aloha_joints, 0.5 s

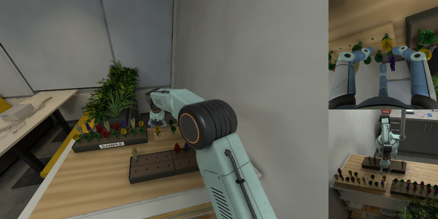R joints -14 33 69 -14 57 -21, 635 119 170, 27 -10 -96, 73 67 13, 49, tips 0 -33 147, 28 16 146, -28 16 146. Torso joints 270. Base. Camera 61 193 660, 82 -16 -54, -19 -98 0
[-0.250, 0.576, 1.202, -0.239, 0.996, -0.370, 0.34, 0.000, -0.033, 0.147, 0.028, 0.016, 0.146, -0.028, 0.016, 0.146, 0.270, 0.000, 0.000, 0.000]

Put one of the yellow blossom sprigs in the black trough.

[-0.261, 0.628, 1.149, -0.264, 0.988, -0.326, 0.35, 0.000, -0.032, 0.147, 0.028, 0.016, 0.146, -0.028, 0.016, 0.146, 0.270, 0.000, 0.000, 0.000]
